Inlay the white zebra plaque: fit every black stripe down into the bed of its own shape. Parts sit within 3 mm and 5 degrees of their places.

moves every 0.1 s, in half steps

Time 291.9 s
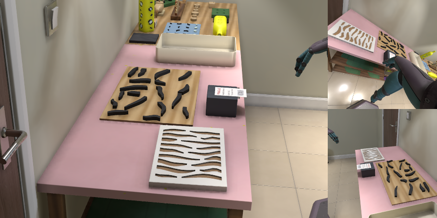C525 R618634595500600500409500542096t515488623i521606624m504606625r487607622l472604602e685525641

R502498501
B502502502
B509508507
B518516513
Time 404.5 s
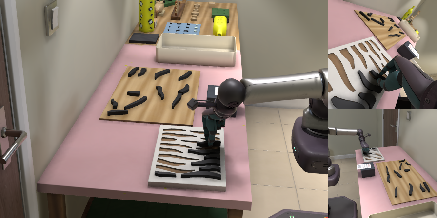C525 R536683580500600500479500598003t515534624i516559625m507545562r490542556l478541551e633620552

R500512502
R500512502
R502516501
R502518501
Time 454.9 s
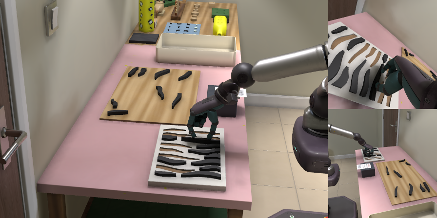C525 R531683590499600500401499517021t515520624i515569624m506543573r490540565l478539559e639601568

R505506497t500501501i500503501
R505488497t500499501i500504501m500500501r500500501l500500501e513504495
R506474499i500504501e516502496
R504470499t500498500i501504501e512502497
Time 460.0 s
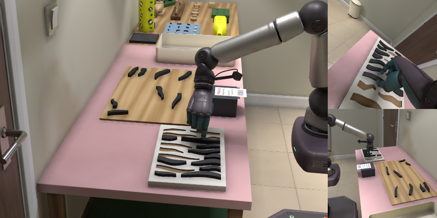C525 R533681588500600500481500402008t515530625i516563626m506544574r490540566l478539560e611590600

R503526505
R503520503
R504516501t500506500i500494500
R502510501
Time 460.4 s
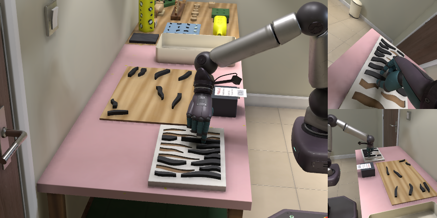C525 R533685589500600500482500402007t515531625i516563626m506544574r490540566l478539560e609590599

R502506501t500506500i501493500
Rt500502499i501496499
Rt501512496i502486495m500500499r500500499l501500499
Rt502522491i504477490m500500497r500500497l501500497
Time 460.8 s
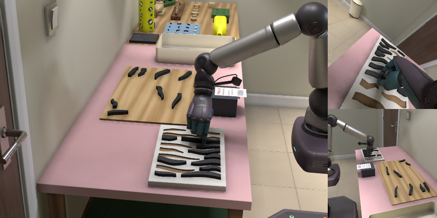C525 R533686589500600500482500402002t515534625i516559626m506544574r490540566l479539560e609591599

Rt503529487i505471486
Rm500500497r500500497l501500497
Rt502527488m500500497r500500497l501500497
Rm500500497
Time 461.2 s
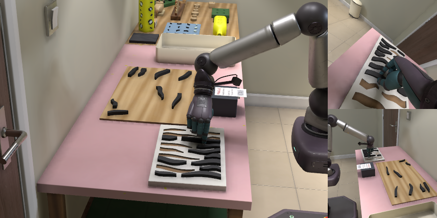C525 R533686589500600500482500402000t516536624i517559626m507544570r490540562l479539556e609591599

R502496501t503527488m500500497r500500497l500500498
R502492501m500500497l500500498
R502488501m500500497r500501497
R502484501
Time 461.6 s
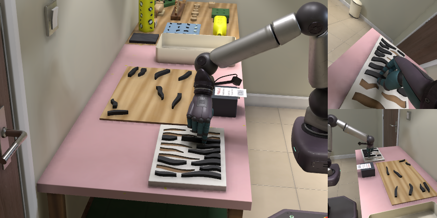C525 R533685589500600500482500402000t516536624i517559626m507544566r490540559l479539553e609590599

R502482501m500500497l500501499
R502482501
R502482501m500501498r499501499l500501499
R504482501
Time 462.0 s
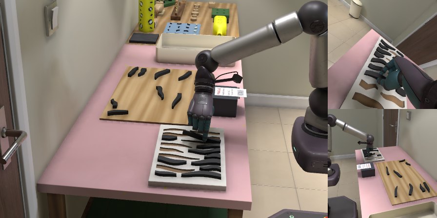C525 R534683589500600500482500402000t516536624i517559626m507544563r490541557l479540552e610590600

R504482499
R504482499r500501499l500501499
R504482501
R504482501
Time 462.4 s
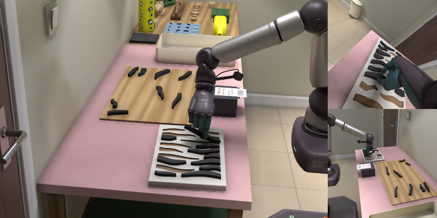C525 R534681589500600500482500402001t516536624i517558626m507545563r490542556l478541551e612589601

R506484500
R506484500
R506484500
R508484500
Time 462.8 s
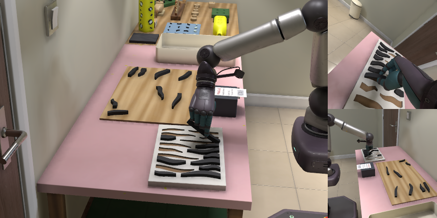C525 R535679589500600500482500402001t516536624i517558626m507545563r490542556l478541551e613588602

R508484500
R509486502
R509486502
R509486502
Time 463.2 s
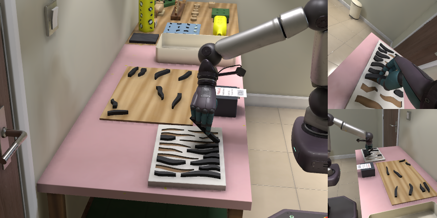C525 R536677589500600500482500402001t516536624i517558626m507545563r490542556l478541551e615587603

R510484499
R510484499
R508482500
R504482501
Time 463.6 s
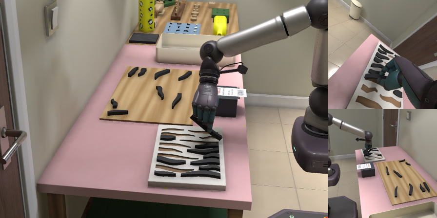C525 R537675588500600500482500402001t515536624i517558626m507545563r490542556l478541551e617586604

R502478501e508500500
R502474501e510498499
Rt505527488r500501500
R502486501
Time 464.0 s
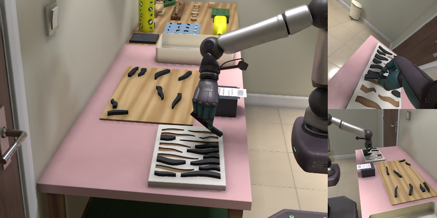C525 R537672588500600500482500402001t515536624i517558626m507545563r490542556l478541551e618586604

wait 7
R502498501
hold
hold
R497486511
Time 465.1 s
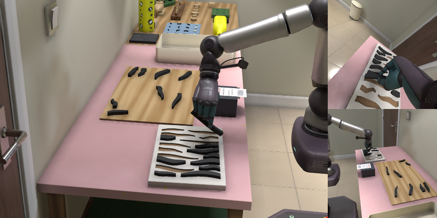C525 R537671588500600500482500402001t516536624i517558626m507545563r490543556l478541551e618586604

R487476524502498500500
R471470549504496499500
R455474573506492499500
R440480598508490498500
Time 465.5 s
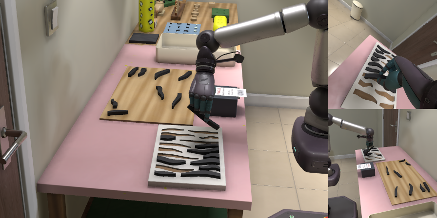C525 R533668594501600502483502401001t516536624i517558626m507545563r490543556l478541551e615587604

R430486613510488498500e400542496
R424494622510488498500e388550506
R420502625510486498500e383556517
R421510627510486498500e382562532
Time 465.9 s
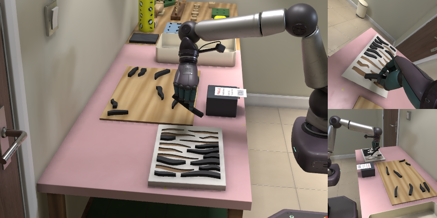C525 R521666611501600507490507401001t516536624i517558626m507545563r490543556l478541551e599594604

R422516625510486499500e388566545
R429522617510488499500e399568550
R437528603508490500500e412564551
R454532578506492500500
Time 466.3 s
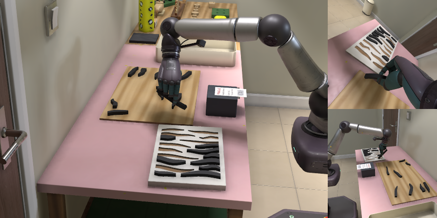C525 R509669630502599512497512401001t516536624i517558626m507545563r490543556l478541551e583604611

R469534555
R483524531
hold
hold
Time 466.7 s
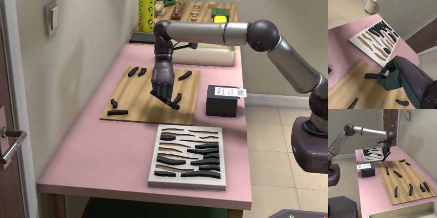C525 R505674636501599514499514401001t516536624i517558626m507545563r490543556l478541551e577608615

R500500502502500500500t506527488
hold
hold
R502506501t503524490i504474488
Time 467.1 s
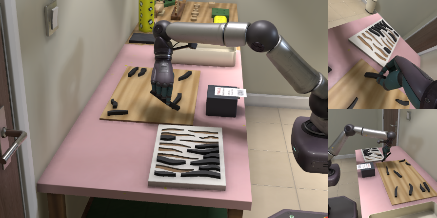C525 R505674637502599514499514401001t518536624i517558626m507545563r490543556l478541551e577609614

R502512501t502520493i503479491
R502518501t501516494i503482493
R502518500t500514495i500484493
R502518500t502512496i497484494
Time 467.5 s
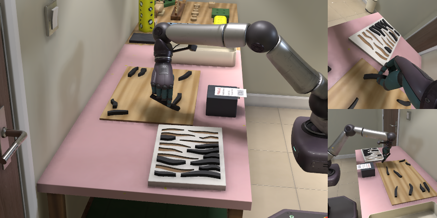C525 R505676637502599514499514401001t517536624i518559626m507545563r490543556l478541551e576609614

R502518501t503511497i500486495
R502518501t502511497i501488496
R502518501t501511497i501489496
R502518501t500510497i501490497
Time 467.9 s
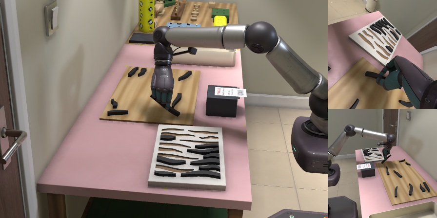C525 R505679637502599514499514401002t518534625i516558626m507545563r490543556l478541551e576610614

R502518501
R502518500
R502518500t500509497
R502518500t500509497
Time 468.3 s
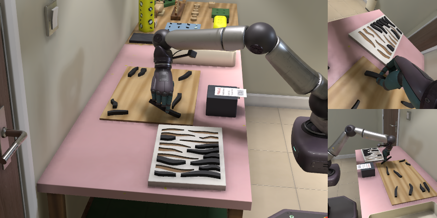C525 R505682636502599514499514401002t518535625i516559626m507545563r490543556l478541551e575610614

R502518501
R502518501i501490497
R502516501
R502516501e493510496
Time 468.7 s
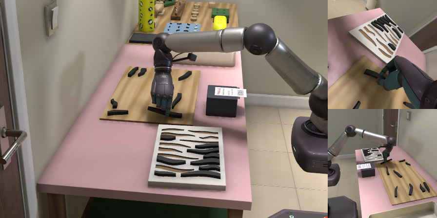C525 R505685636502599514499514401002t518535624i516558626m507545563r490543556l478541551e575611614

R502516501t499509498e493510496
R502516500e493510496
R502512500e493508498
hold
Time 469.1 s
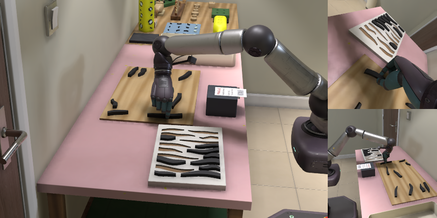C525 R505688636502599514499514401002t516534625i516558626m507545563r490543556l478541551e574612613

hold
hold
Rt500505499i501496499
Rt500501500i500501500
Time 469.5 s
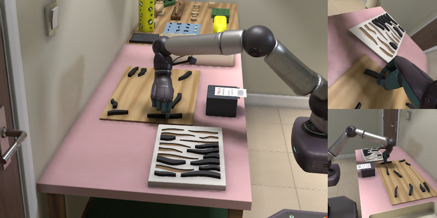C525 R505688636502599514499514401003t516534625i516558626m507545563r490543556l478541551e574612613

Rt500498500i500502500
Rt500496500i499504500
Rt500493499i499509500m500500502r500499502l500499501
Ri499509500m500501504r500498504l501498505
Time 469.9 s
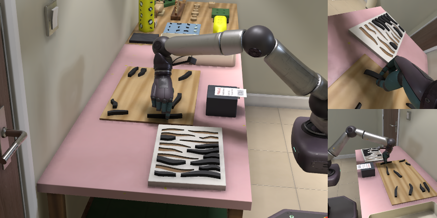C525 R505688636502599514499514401008t516529625i516560625m507545563r490543557l478541551e574612613

Rt499498499i499509500m500499504r500499503l500499504
Rt499501500i499507500m500498507r500499506l500499503
Rt499502500i499506500l500500502
Rm499501504r500499505
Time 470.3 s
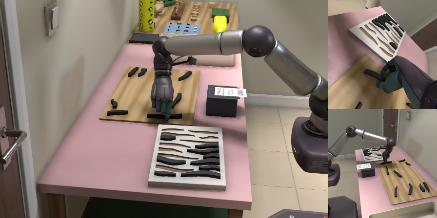C525 R505688636502599514499514401012t515527625i515567625m507543571r490541563l478539556e574612613

R500494502m499500502r500500502l501500502
R500488502i499502501m500500502r500500502
R502478501l500500502
R502468501i500497501m500500502l500500502
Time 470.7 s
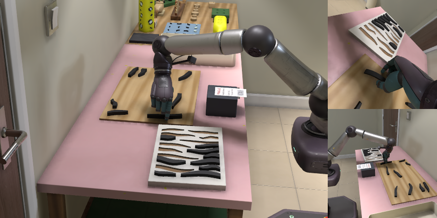C525 R505687636502599514499514401014t515528624i514570625m506543573r490540566l479539558e574612613

R502470501i501496500
R502478501i501496500
hold
hold
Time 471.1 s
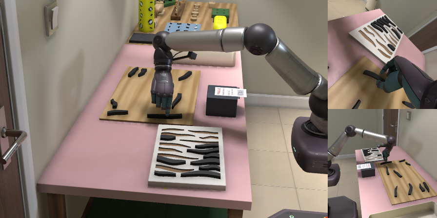C525 R505683636502599514499514401012t515528624i515566626m506543574r490540566l479539559e575611614

hold
hold
R499494502490498502500
R497490503482496502500
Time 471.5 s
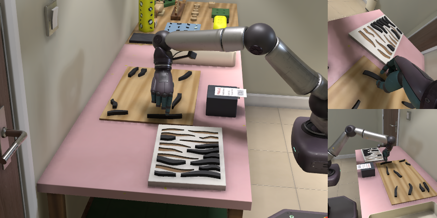C525 R505683636501599513499513401011t515528624i515566626m506543574r490540566l479539559e575611614

R495492503476494502500
R495498503476494502500
R497500503482496502500
hold
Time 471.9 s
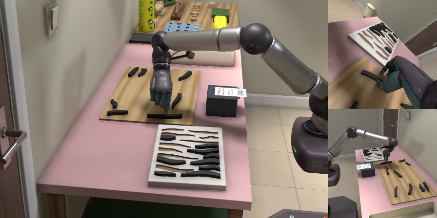C525 R503682636500600501502501400011t515528624i515566626m506543574r490540566l479539559e573612619

hold
hold
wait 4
R503508503500502500500
R505516505500506500500
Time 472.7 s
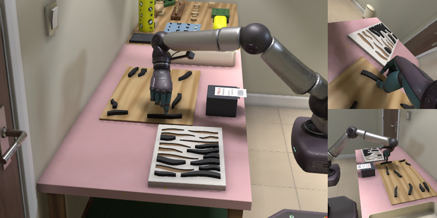C525 R503682636500600500502500400011t515528624i515566626m506543574r490540566l479539559e573613620

R505524505
R505522503
R502518501
R502514500t500505500i500494500
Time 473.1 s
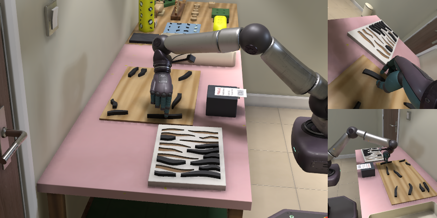C525 R504686637500600500499500400011t515528624i515566626m506543574r490540566l479539559e573613620

hold
R502506501t500505500i500493500
Rt500505500i501493500
Rt500505500i501493500
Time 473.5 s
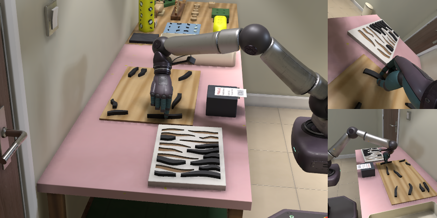C525 R504687637500600500499500400003t515533625i516559626m506544575r490540566l479539559e572613620

Rt500503499i501495498m500500499
Rt500507497i501492496m500500497r500500497l500500498
Rt501509497i502491496l501500497
Rt501511497i501491497m500500497r500500497
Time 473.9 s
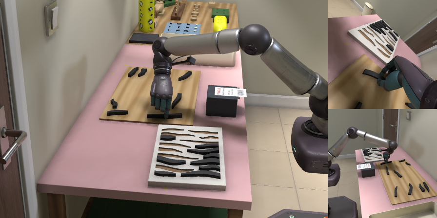C525 R504687637500600500499500400002t515533624i516557625m506544572r490540564l479539557e572613620

R502496500m500500497r500500497l501501498e497504495
R502480500i501490497m500500497r500500497l501500498e499500496
R503464495e507492494
R516448473500502500500m500500497r500500497l500500498e524472481
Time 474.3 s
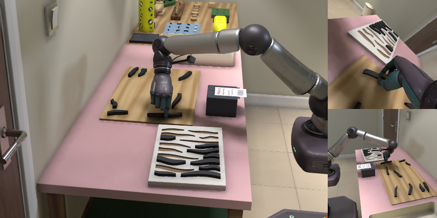C525 R504685637500600500499500400002t515534624i516558626m506544569r490540561l479540555e572613619

R530442447500506500500e545454464
R548448414500508500500m500500497r500501497l500500498e566440444
R561460390500510500500e582434434
R569474375500510500500m500500497l500501498e594434431
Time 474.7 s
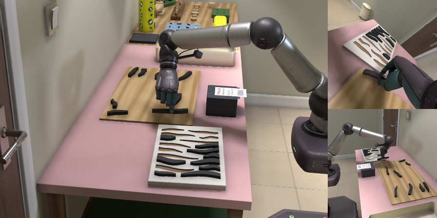C525 R510678626500600500496500400002t515534624i516558626m506544566r491541558l479540553e581605612

R574484368500512500500r499501499e599438436
R573494366500512500500e600442446
R574502368498512500500m500501498r499501499l500501499e598450457
R570512377498510500500
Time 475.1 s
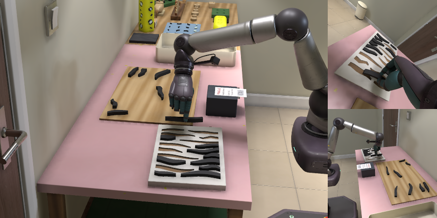C525 R521676605500600500490500401002t515534624i516558626m506544563r490542557l478541551e597595603

R563518389500508500500
R549526415500506500500
R535528442
R521522468
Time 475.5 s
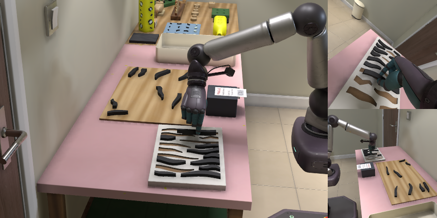C525 R529680591500600500486500401002t515534624i516558626m506545562r490542556l478542551e607591600

R511512485500502500500
hold
hold
hold
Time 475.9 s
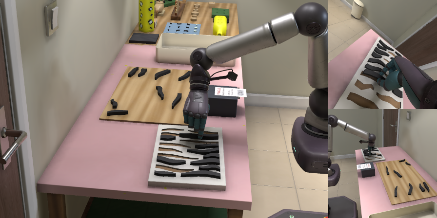C525 R530682589500600500485500401002t515534624i516558626m506545562r490542556l478542551e608591600

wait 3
R503506503500504498500
R505512505500508498500
R506516507501508498500
R503516505500506500500t502510497r500501499
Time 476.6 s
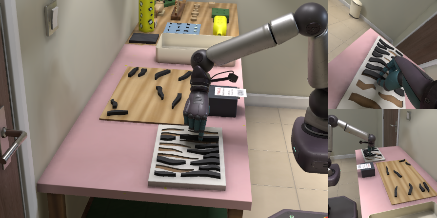C525 R530683589501600501482501402002t515534624i516558626m506545562r490542556l478542551e607591600

R503512503
R502512501
R502512501
R502514501
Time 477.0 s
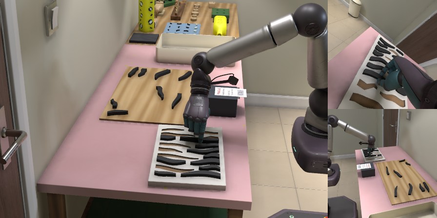C525 R530685589501600500481501402002t515534624i516558626m506545562r490543556l478542550e607591599

R500512502
hold
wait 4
R503502503t501509498i501492498
R503498503t501504499i501496499e502502491
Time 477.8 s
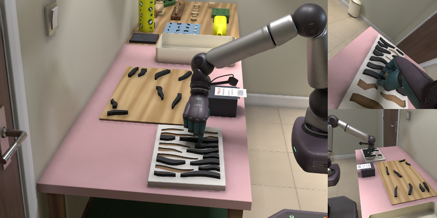C525 R530686589500600500481500402002t515534624i516557626m506545562r490543556l478542550e606592599

Rt500499500i500501500e502502491
R502498501t500497500i500502500
R502492501t500495500i499504500
R502484501i499504500
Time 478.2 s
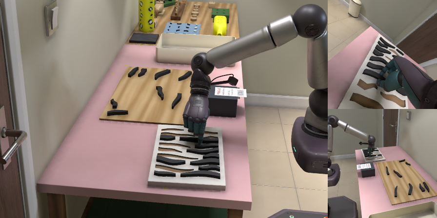C525 R530686589501600500481501402007t515531625i516560626m506545562r490543556l478542550e607592598

R502474501t500499500
R502472501500502500500t500498500i500506500m500499505r500498504l500499503
R503478505500514500500t500493500i500509500m500499504r500499503
R504486507499530502500m500499508r500498507l501498506
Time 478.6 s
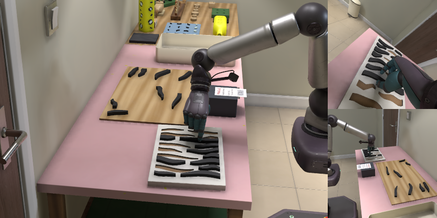C525 R530682589501600501479501402013t515527625i515567626m506544566r490541558l478541553e609591599

R504492507499558502500m500500505r500499504l501499503
R503496505499584502500t500499500m500501504l500500502e575472512
R505498503500602500500m500500502r500500502l500500502
R505500503500612500500m500500502
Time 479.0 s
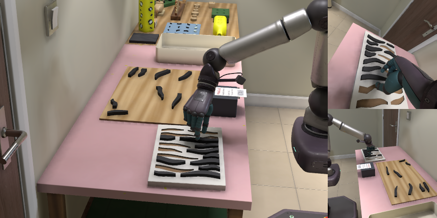C525 R531681590500600500445500416020t515522625i515571626m507544571r490540563l478540556e618587601

R503500503500616500500m500500502r500500502e587484494
R503500503500616500500m500500502r500500502l500500502
R500500502500616502500r500500502e574524403
R500496500500614502500l501500501
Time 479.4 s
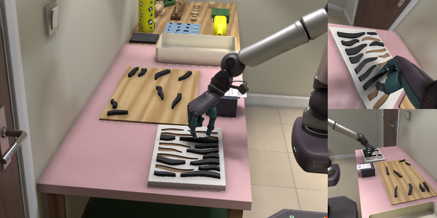C525 R531682590502600500407502463020t515522625i515571626m507544574r490540565l478539559e630586598

R500492498501600504500
R500490498501580506500
R500498500501552506500
R500510502
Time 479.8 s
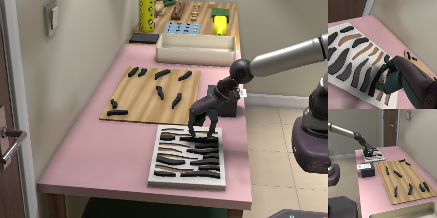C525 R531682590500600500400500509020t515522625i515571626m507544574r490540566l479539559e639597574

R500520502500512500500
R500526502
R502530501
R502534501
